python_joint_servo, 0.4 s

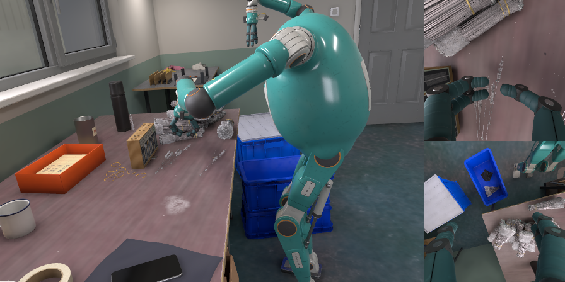R joints -28 103 69 108 113 -112 -63, 298 -451 1141, 0 0 -100, 0 100 0, 126, tips 0 -75 146, 12 74 147, -12 74 147. L joints 62 46 -53 104 60 -82 69, 488 122 816, 19 -14 -97, -98 -12 -18, 17, tips 0 18 129, 12 -17 131, -12 -16 131. Torso joints 466. Base. Camera -89 1319 1273, 33 -88 -35, -94 -32 -8
right.servo_j([-0.492, 1.802, 1.205, 1.887, 1.977, -1.946, -1.095])
right.gripper.move(0.126)
right.move_thumb(0.000, -0.075, 0.146)
right.move_index(0.012, 0.074, 0.147)
right.move_middle(-0.012, 0.074, 0.147)
left.servo_j([1.074, 0.811, -0.929, 1.814, 1.040, -1.430, 1.210])
left.gripper.move(0.017)
left.move_thumb(0.000, 0.018, 0.129)
left.move_index(0.012, -0.017, 0.131)
left.move_middle(-0.012, -0.016, 0.131)
torso.move(0.466)
base.move(0.000, 0.000, 0.000)

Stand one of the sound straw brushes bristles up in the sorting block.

left.servo_j([1.176, 0.676, -1.024, 1.597, 1.131, -1.544, 1.020])
left.move_thumb(0.000, 0.017, 0.129)
left.move_middle(-0.012, -0.017, 0.131)
